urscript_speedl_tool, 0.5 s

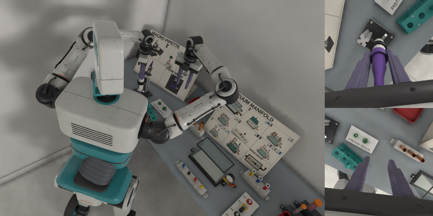R 254 888 989, 0 100 0, 86 0 -51, 42. L 41 988 1138, 0 100 0, -14 0 -99, 37. Base. Camera 1154, 12 74 67, 99 -16 0

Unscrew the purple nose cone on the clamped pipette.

speedl(in_tool([0.000, 0.000, 0.000, 0.00, 0.00, 0.00]), a=5) # right
rq_move(171) # right
speedl(in_tool([0.000, -0.001, -0.001, 0.00, 0.00, 0.18]), a=5) # left
rq_move(152) # left
set_base([0.000, 0.000, 0.000])
